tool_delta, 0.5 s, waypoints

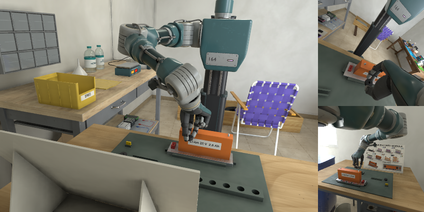R 108 320 606, 0 100 0, 54 0 84, 17, tips 15 28 124, 24 60 126, 6 61 125, -10 43 56, -22 42 51. Base. Camera 1250, 1 35 94, 100 -4 0

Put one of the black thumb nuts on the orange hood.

R434558473500500432486t500516496i498491497m500495498r500499500l500500500 B500500500
